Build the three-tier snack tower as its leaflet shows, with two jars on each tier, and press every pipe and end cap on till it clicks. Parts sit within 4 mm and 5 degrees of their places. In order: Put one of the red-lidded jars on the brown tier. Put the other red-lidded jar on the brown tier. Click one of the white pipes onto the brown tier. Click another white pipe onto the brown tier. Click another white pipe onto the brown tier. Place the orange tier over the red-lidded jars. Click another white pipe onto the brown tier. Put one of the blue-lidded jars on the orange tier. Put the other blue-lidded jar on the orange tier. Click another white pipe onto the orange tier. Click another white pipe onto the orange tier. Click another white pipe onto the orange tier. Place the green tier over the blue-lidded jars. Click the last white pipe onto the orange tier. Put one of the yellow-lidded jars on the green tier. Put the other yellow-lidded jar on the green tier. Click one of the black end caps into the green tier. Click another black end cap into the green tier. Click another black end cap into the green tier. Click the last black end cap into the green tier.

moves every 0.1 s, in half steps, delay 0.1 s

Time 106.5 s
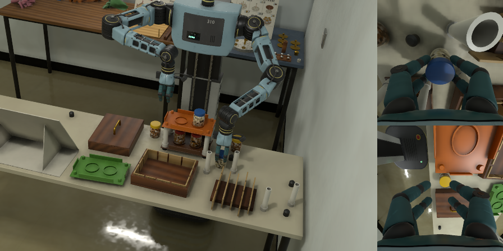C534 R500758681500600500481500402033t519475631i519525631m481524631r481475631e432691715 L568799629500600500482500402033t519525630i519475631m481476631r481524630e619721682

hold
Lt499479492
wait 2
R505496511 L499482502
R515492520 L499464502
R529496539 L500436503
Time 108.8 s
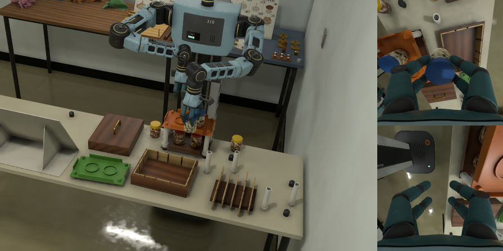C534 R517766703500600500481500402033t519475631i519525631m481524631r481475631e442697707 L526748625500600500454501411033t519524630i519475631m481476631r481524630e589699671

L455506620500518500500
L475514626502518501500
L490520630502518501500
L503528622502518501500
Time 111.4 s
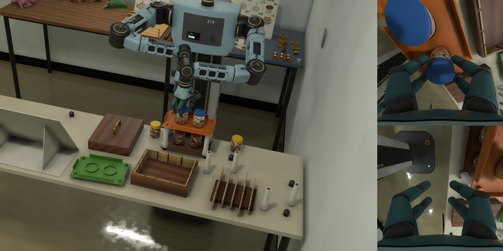C534 R517766703500600500481500402033t519475631i519525631m481524631r481475631e442697707 L520764663500600500435500424045t519531630i519469631m481470631r481530631e596713674

hold
Lr500501500
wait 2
L500484503
L500468503
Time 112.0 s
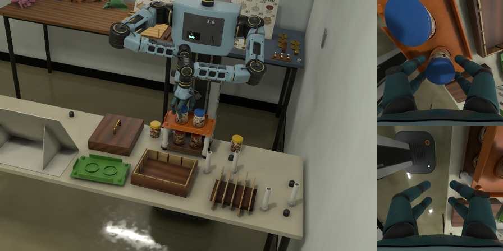C534 R517766703500600500481500402033t519475631i519525631m481524631r481475631e442697707 L520764663500600500435500424052t519534631i519466631m481466631r481534631e596712674

L502440501
L507418497500502500500t499495500i500505500m500505500r500495500
L524406487500508500500
L544410475500514500500t500495500i500505500m500505500e536444484
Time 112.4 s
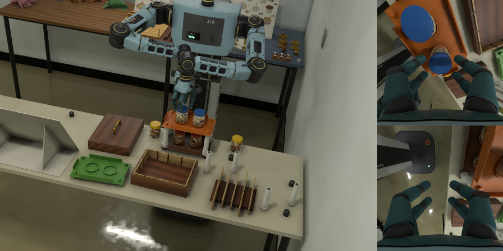C534 R517766703500600500481500402033t519475631i519525631m481524631r481475631e442697707 L521752662500600500435500424046t518531631i519469631m481469631r481531631e596708672

L570436459500522500500t500495500i500505500m500505500r500496500
L591468447500528500500t500495500i500505500m500505500r500496500
L602500437501532498500t500499500i500501500m500501500r500499500
L605522437500532497500t500496499i500507499m500507499r500493499
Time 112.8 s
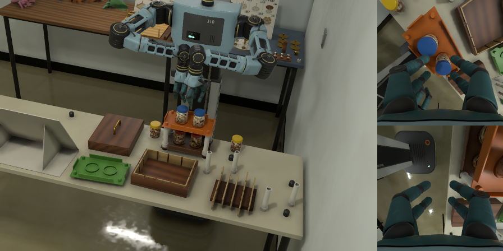C534 R517766703500600500481500402033t519475631i519525631m481524631r481475631e442697707 L534745654499600500424499435036t518526631i519473631m481473631r481528631e608702671

L602536437498532499500t500499500i500502500m500502500r500497500
L601544439498532499500t500496499i500506499m500506499r500495499
L598550440500534500500t500501501i500499501m500499501r500501501
L597554441500534500500r500501501
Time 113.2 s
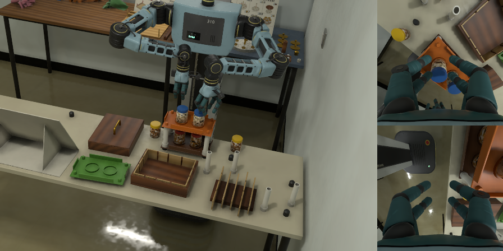C534 R517766703500600500481500402033t519475631i519525631m481524631r481475631e442697707 L548751645500600500415500448030t518523630i519477631m481477631r481524630e618702674

L596558443498534499500
L596560443498532499500i500499500m500499500
L593562443498534499500
L591564447498534499500e528518519
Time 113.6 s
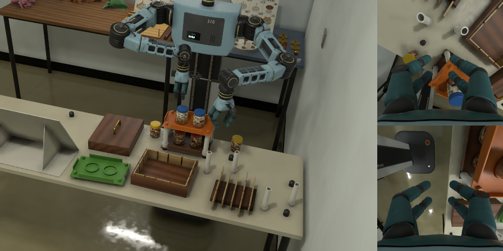C534 R517766703500600500481500402033t519475631i519525631m481524631r481475631e442697707 L566762634500600501405500467033t518525632i519475631m481475631r481525631e629704679

L584562449498534499500
L575560455498532499500
L560550464498528499500
L542538475497524500500
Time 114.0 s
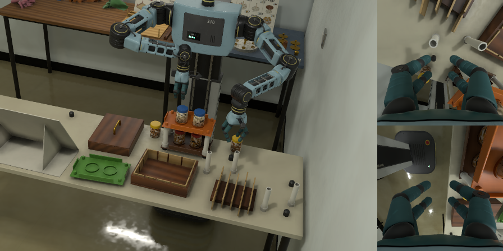C534 R517766703500600500481500402033t519475631i519525631m481524631r481475631e442697707 L580772626500600501401500486034t518525632i519475631m481475631r481525631e631706681

L522522489
L510510497
hold
hold
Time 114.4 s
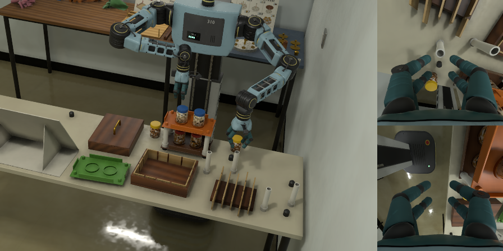C534 R517766703500600500481500402033t519475631i519525631m481524631r481475631e442697707 L583775624500600500400500492034t518525632i519475631m481475631r481525631e632707682

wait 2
L498508503
L497522505501500498500
L498544506
L498562506
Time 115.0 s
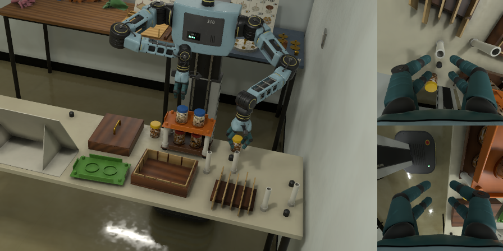C534 R517766703500600500481500402033t519475631i519525631m481524631r481475631e442697707 L582777624500600500400500492034t518525632i519475631m481475631r481525631e632707682

L500582503
L500594503
L499594502
L498586503
